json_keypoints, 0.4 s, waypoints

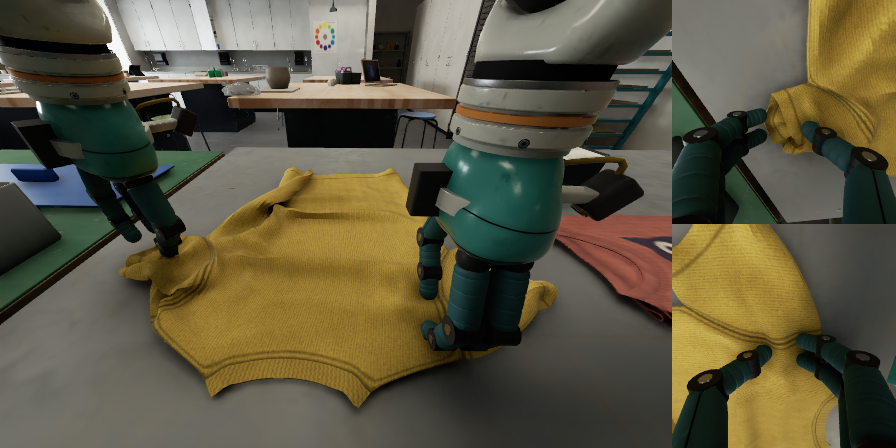R 319 -93 18, 0 0 -100, -100 1 0, 24, tips 0 -21 145, 12 20 146, -12 20 146. L 400 214 36, 7 14 -99, -51 -85 -16, 34, tips 0 26 145, 12 -25 147, -12 -25 146. Base. Head 0 35. Camera 192 0 198, 82 0 -57, 0 -100 0
{"right": {"points": [319.8, -93.6, 137.5, 341.1, -93.5, 17.4, 297.3, -93.1, 17.6], "thumb": [0.0, -20.8, 145.0], "index": [11.5, 20.0, 145.8], "middle": [-11.5, 20.1, 146.2]}, "left": {"points": [390.6, 197.0, 154.1, 385.8, 190.8, 31.3, 413.3, 236.9, 40.0], "thumb": [0.0, 26.4, 145.0], "index": [11.5, -24.9, 146.5], "middle": [-11.5, -25.1, 146.1]}, "base": [0.0, 0.0, 0.000], "head": [0.001, 0.611]}

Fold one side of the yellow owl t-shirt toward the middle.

{"right": {"points": [319.9, -93.9, 135.0, 341.9, -94.1, 14.9, 296.6, -93.8, 15.2], "thumb": [0.0, -21.7, 145.4], "index": [11.5, 20.1, 146.0], "middle": [-11.5, 20.2, 146.0]}, "left": {"points": [389.8, 195.6, 138.7, 385.9, 190.3, 15.8, 413.6, 236.8, 25.2], "thumb": [0.0, 26.6, 145.0], "index": [11.5, -25.3, 146.2], "middle": [-11.5, -26.2, 146.1]}, "base": [0.1, -0.1, 0.000]}
